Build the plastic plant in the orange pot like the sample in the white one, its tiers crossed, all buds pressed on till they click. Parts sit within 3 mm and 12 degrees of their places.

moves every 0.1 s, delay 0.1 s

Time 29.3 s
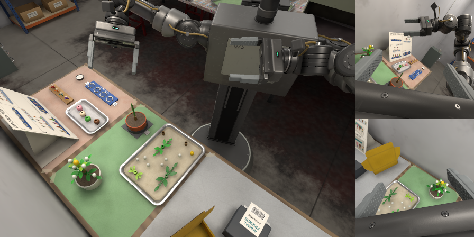C553 R451598369493552415403476493110e428585478 L535589370401507515512473596110e641601313

hold
R500498500 L500498500
R500494500e500494500 L500494500e500494500
R500488500e500488500 L500488500e500488500
R501482500e499482500 L501482500e500482500
R501477500e500477500 L501477500e500477500
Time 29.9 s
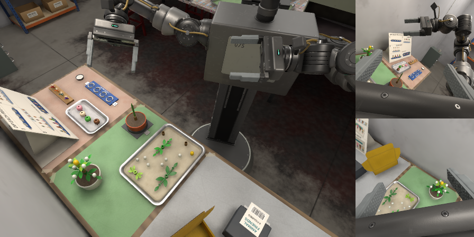C553 R451595369493552415403476493110e429583478 L535586370401507515512473596110e641599313

R501471500e502472501 L501471500e501472501
R500473500e502474501 L500473500e500473501
R500477501e501477501 L500477500e500477500
R500477500e500477501 L500477500e500477500
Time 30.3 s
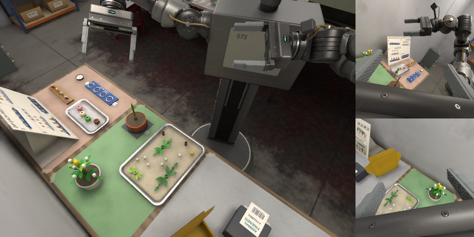C553 R451585369493552415403476493110e429573478 L535576370401507515512473596110e641589313

R500477500e500478500 L500477500e500477500
R500479500e500479500 L500479500e500479500
R500479500e500479500 L500479500e500479500
R500478500e500479500 L500479500e500479500
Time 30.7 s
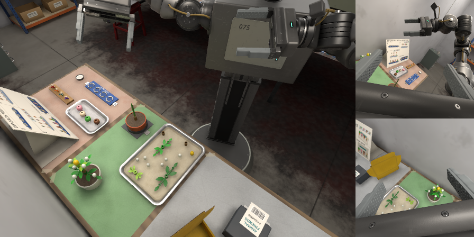C553 R451576369493552415403476493110e429564478 L535568370401507515512473596110e641580313

R500479500e500480500 L501479500e500479500
R500481500e500480500 L501480500e500480500
R500479500e499479500 L500479500e500479500
R501477500e500477500 L500477500e500477500
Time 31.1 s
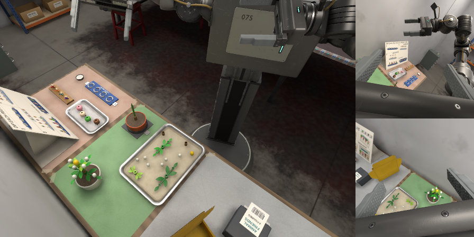C553 R451568369493552415403476493110e429556478 L535559370401507515512473596110e641572313

R501477500e500478500 L500478501e500478500
R500479500e500479500 L501479501e500479500
R500480500e499480500 L500480500e500480500
R500479500e499479500 L500479500e500479500
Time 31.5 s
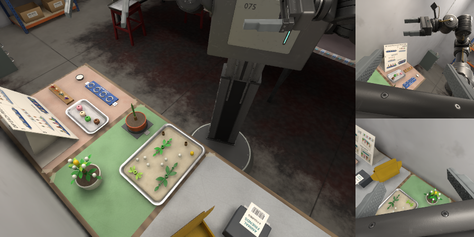C553 R451559369493552415403476493110e429547478 L535551370401507515512473596110e641563313

R500479500e499479500 L500479500e499480500
R500482500e498482499 L501482500e499483499
R501488500e497487498 L500487500e499488499
R501494500
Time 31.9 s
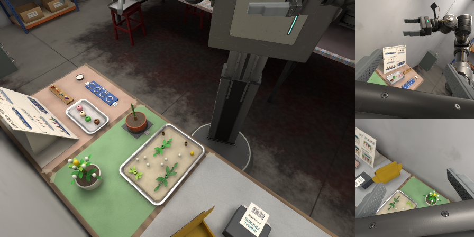C553 R451552369493552415403476493110e429539478 L535543370401507515513473596110e641555313

R500498500
hold
hold
hold
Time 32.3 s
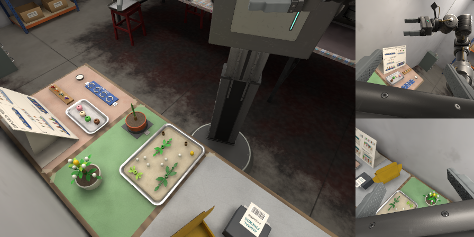C553 R451550369493552415403476493110e428538478 L535542370401507515512473596110e641554313

L501499500
R500501500
R498503498500501498500
R495508496500502496500
R492513494500503494500e496510497
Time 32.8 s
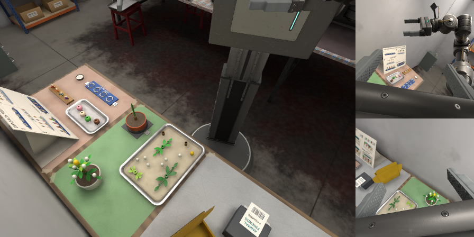C553 R451551369493552415403477494110e428538477 L535541370401507515512473596110e641554313

R489518493500504493500e495514496
R487523491501506491500e493516493
R486530489501507489500e491522491
R486537487502507487500e491526489
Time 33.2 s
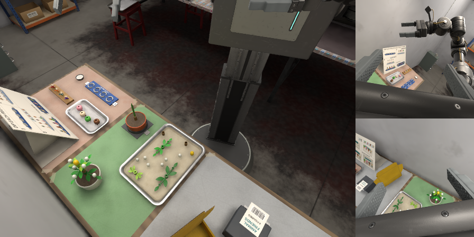C553 R447557366494553415401486499110e426544475 L535541370401507515512473596110e641554313

R488543485502508486500e490531485
R490550483504508486500e490531482
R493555482505508486500e491531480
R498562482506509485500e492536479
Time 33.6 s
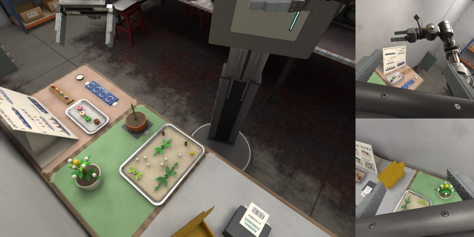C553 R442574360495556417401505509110e422555470 L535541370401507515512473596110e641554313

R504566482506509486500e493537474 Le500501500
R510571482508508487500e494538471
R517572482509507488500e497536466
R523574485510506489500e500537464
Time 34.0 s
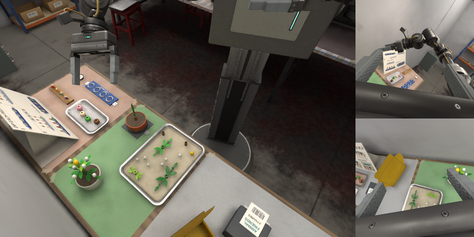C553 R442600353498564423405523521110e419569460 L535541370401507515512473596110e641554313

R530576487511506491500e501537462
R534574491511504494500e505533460
R538572494512503496500e507531457
R540568499512502498500e508529459
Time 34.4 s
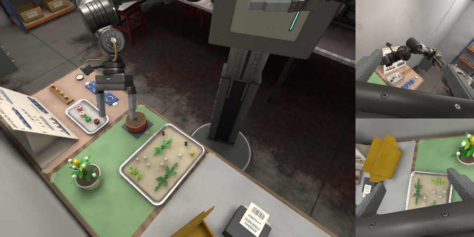C553 R453630347502574433411531532110e419584445 L535541370401507515512473596110e641554313

R540563502511501500500e510525459
R539558506510499502500e512521460
R537554508509498504500e514519460
R533548510508497505500e515516463
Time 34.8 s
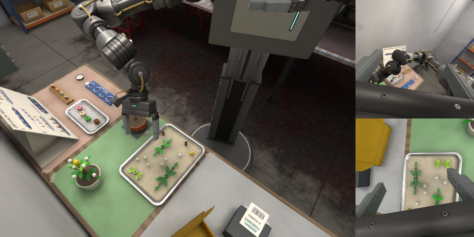C553 R469656347502583445411527538110e423594429 L535541370401507515512473596110e641554313

R530543512508497506500e515513463
R524537513506497507500e515510466
R519531512505496507500e516508470
R515527512504496507500e514506474
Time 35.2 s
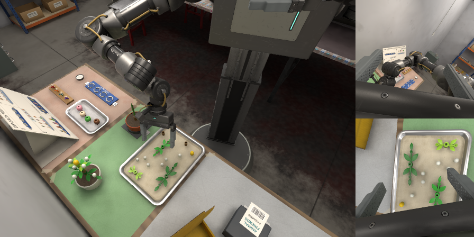C553 R480673351497589454408516537110e429600414 L535541370401507515512473596110e641554313

R512522511503496507500e513504476
R509518509502496507500e512503478
R506514507502496506500e510502482
R504510505501497505500e508502487
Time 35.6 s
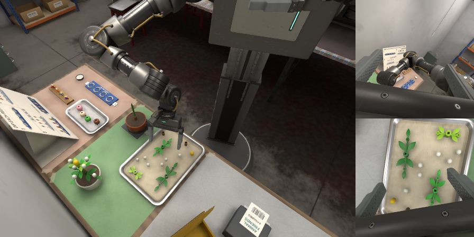C553 R486683355491590457405505532110e434602405 L535541370401507515512473596110e641554313

R502507504e507501492
R501505503500499502500e504501495
hold
hold
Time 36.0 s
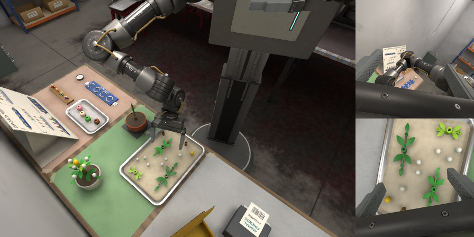C553 R487686357488590458404500529110e436602401 L535541370401507515512473596110e641554313

hold
R500505499
R500513497
R499525495
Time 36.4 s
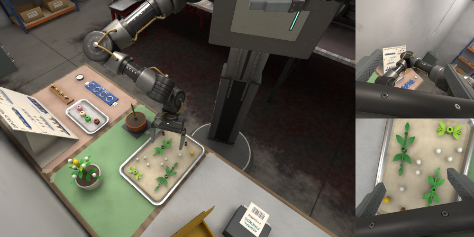C553 R487687357487590458404500529110e436603401 L535541370401507515512473596110e641554313

R498534494500500500460
R498535494500500500460
R499531494500500500460
R500521495500500500460
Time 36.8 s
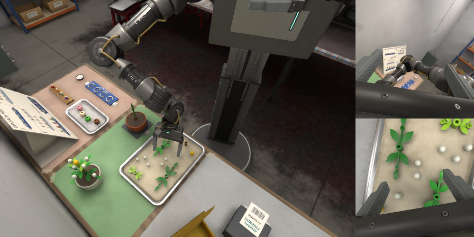C553 R486700354487590458404500529089e437609405 L535541370401507515512473596110e641554313

R500513497500500500460
R500506499500500499461
hold
hold
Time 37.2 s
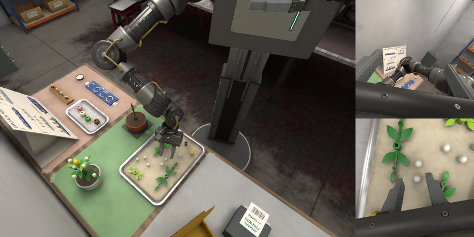C553 R486705353487590459404500529031e439612405 L535541370401507515512473596110e641554313

hold
hold
R500504497
R499508495499500501500
R499514495
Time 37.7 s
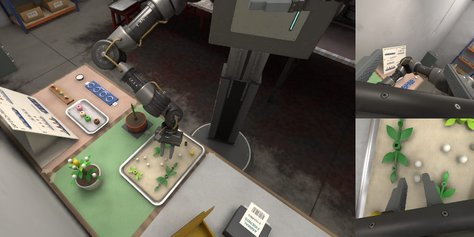C553 R486705353488590458404500529028e439612405 L535541370401507515512473596110e641554313

R499516497
R499514499
R500510500
hold
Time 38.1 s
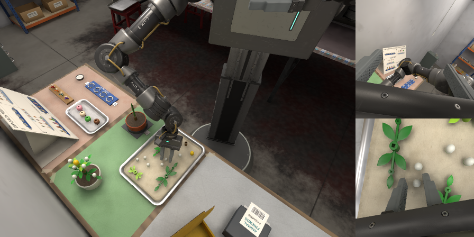C553 R485711351487590458404499529028e441615405 L535541370401507515512473596110e641554313

hold
R500500500
R500500500500499500472
hold
hold
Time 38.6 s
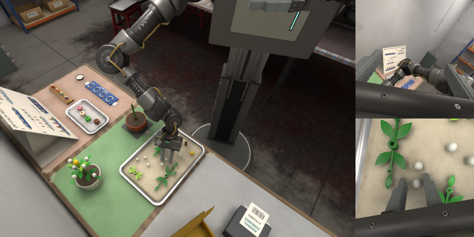C553 R485712351487590458404500529028e441615405 L535541370401507515512473596110e641554313

hold
hold
hold
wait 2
R500494500
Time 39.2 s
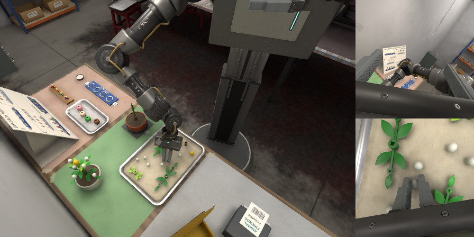C553 R485712351487590458404500528013e441615405 L535541370401507515512473596110e641554313

R501488499e497493496
R508484493500496500500
R516484488500491500500
R519487485501489500500
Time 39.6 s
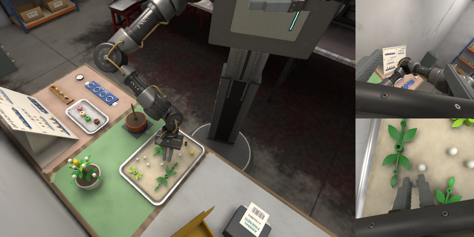C553 R487708350489590457403500525013e440613404 L535541370401507515512473596110e641554313

R518492487501490500500
R513495490500493500500
R508498495500495500500
R504499498
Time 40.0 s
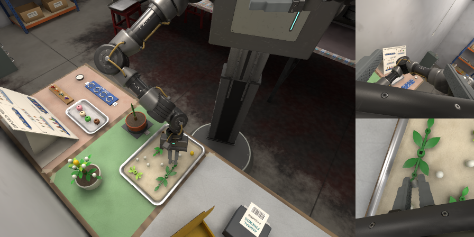C553 R493705345494590457401500513013e442612398 L535541370401507515512473596110e641554313

hold
hold
hold
R499503496
R499506492
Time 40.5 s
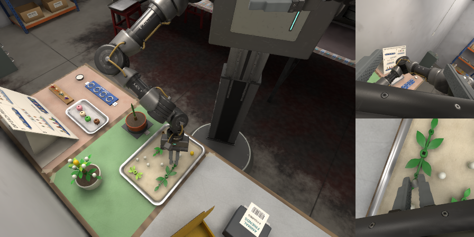C553 R494705344494590457401500512013e443612398 L535541370401507515512473596110e641554313

R499509491500500499500
R500510493
R499510497
R500508499499500500500
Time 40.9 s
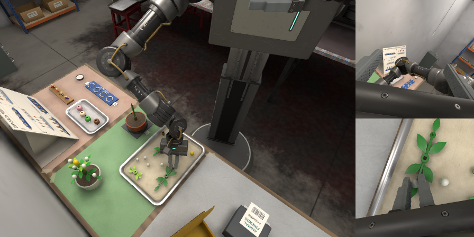C553 R494708341495590457401500512013e444613397 L535541370401507515512473596110e641554313

R500506500498500501500
R500504501497500502500
R500504501497500503500
R500506502497500503500
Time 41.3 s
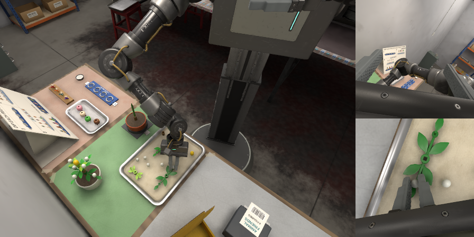C553 R493711341494589454401499512013e445615397 L535541370401507515512473596110e641554313

R500507502
R500509502501499501500
hold
hold
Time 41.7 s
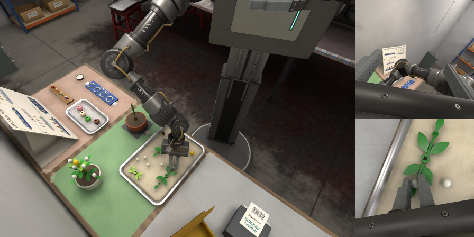C553 R494711341491587452401496511014e446616398 L535541371401507515512473596110e641554313

R500503501500500500500
R500499500499501499500
R500496500
R500493500
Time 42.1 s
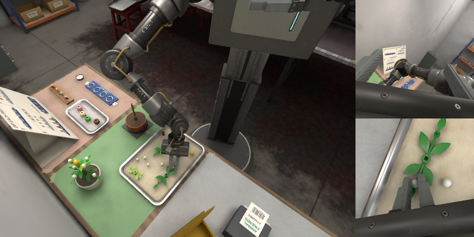C553 R493711341491587452401497512013e446616398 L535541370401507515512473596110e641554313

R500494500
hold
hold
hold
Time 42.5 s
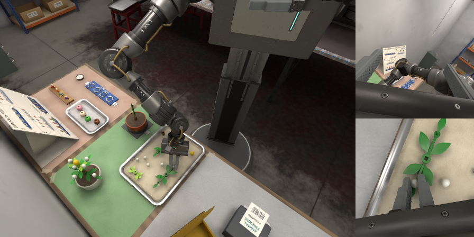C553 R493709341492587452401497512013e445615398 L535541370401507515512473596110e641554313

R500504500
R500507500500500500515
hold
hold
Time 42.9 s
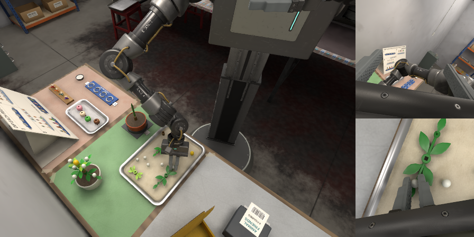C553 R493711341492587452401497512013e445616398 L535541370401507515512473596110e641554313

hold
hold
R500501500
hold
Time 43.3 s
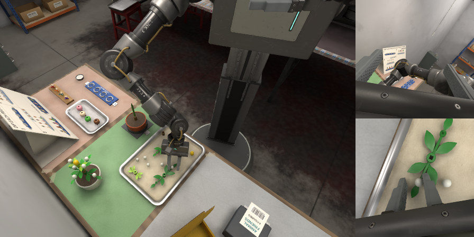C553 R493711341492587452401497512028e446616398 L535541370401507515512473596110e641554313

hold
hold
R501493501
R502487504500499500500
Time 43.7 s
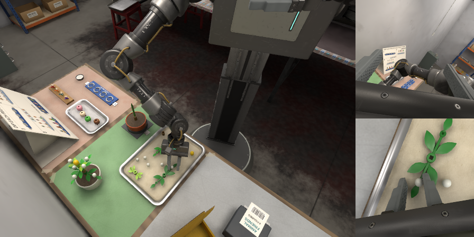C553 R493711341492587452401497512028e446616398 L535541370401507515512473596110e641554313

R507484516501495499500
R512486530501491498500e487490510
R515490536501489498500
R514494533501490498500
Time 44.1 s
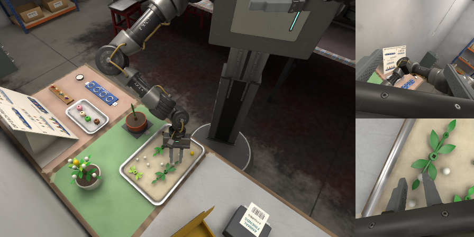C553 R497706349497588452400498504028e442613400 L535541370401507515512473596110e641554313

R511498524501492499500
R507499515501495499500
R503500506
hold
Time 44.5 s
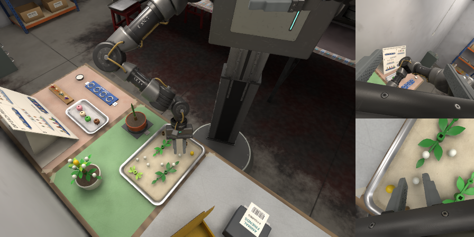C553 R501704358503588453400500495028e439612404 L535541370401507515512473596110e641554313

hold
R500500501
hold
R500502499
R500506496
R501510495
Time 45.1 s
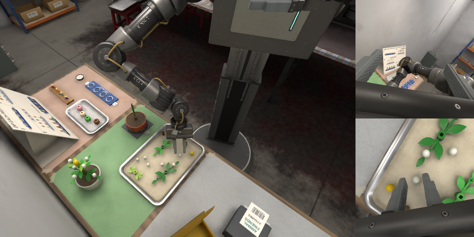C553 R501705358503588453400500495028e439612405 L535541370401507515512473596110e641554313

R501514496
R500515498
R500512499
R500507500
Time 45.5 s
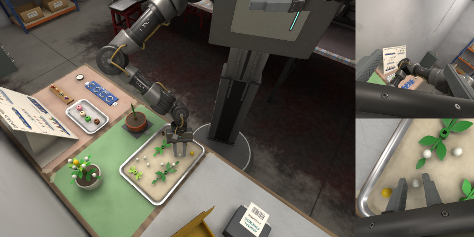C553 R501710356503588453400500495028e441615404 L535541370401507515512473596110e641554313

hold
hold
hold
R500500500500500500472
hold
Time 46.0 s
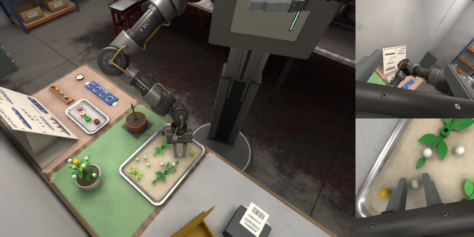C553 R501712356503588453400500495028e442616404 L535541370401507515512473596110e641554313

hold
hold
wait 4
R500493500
R499487499500499500500
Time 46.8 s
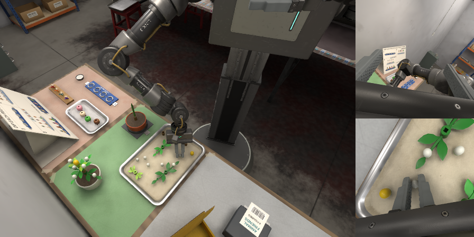C553 R501712356503588453400500495013e442616404 L535541370401507515512473596110e641554313

R493481492500494500500
R487480485500489500500
R480485478500485500500
R477492475500483500500
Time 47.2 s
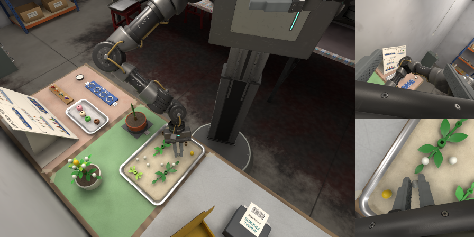C553 R499705353506588453401500487013e438610404 L535541370401507515512473596110e641554313

R475496472500481500500
R475498472500481500500e495480492
R475499472500481500500
R476499473500481500500
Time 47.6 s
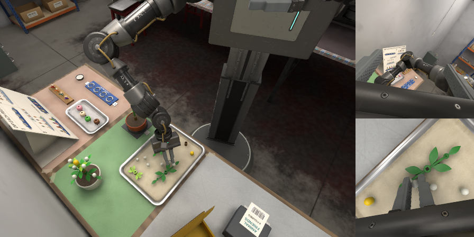C553 R489703343517588456407500463013e435602402 L535541370401507515512473596110e641554313

R477499474500482500500
R478499476500483500500
R481499479500486500500
R485500483500488500500
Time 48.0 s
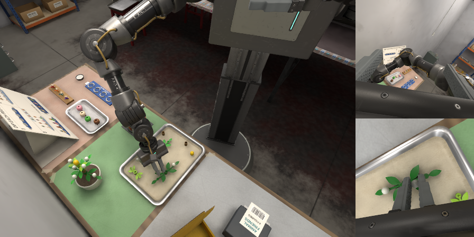C553 R480703333528588462419500442013e436598398 L535541370401507515512473596110e641554313

R490500489500492501500
R493500493500495501500
hold
hold
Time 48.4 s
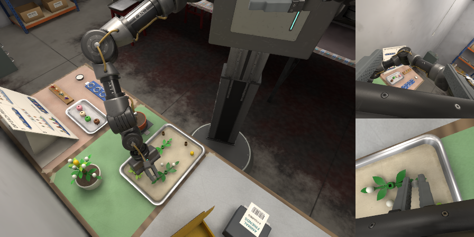C553 R475703328532588466427500432013e438597394 L535541370401507515512473596110e641554313

hold
R500500505
R501500509
R502500511
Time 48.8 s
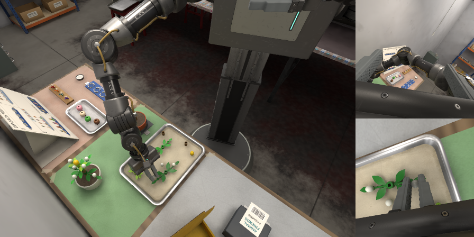C553 R475703329532588466427500432013e438596394 L535541370401507515512473596110e641554313

R503500509
R502500506500500499500
hold
hold
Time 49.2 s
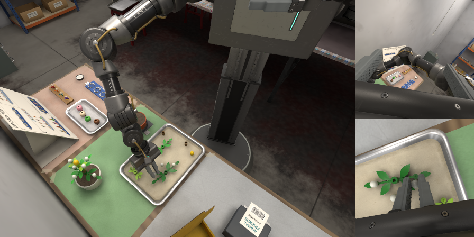C553 R475703332532588466427500432013e436596396 L535541370401507515512473596110e641554313

hold
R503503497
R506505494
R508509493
R506511495500500501500
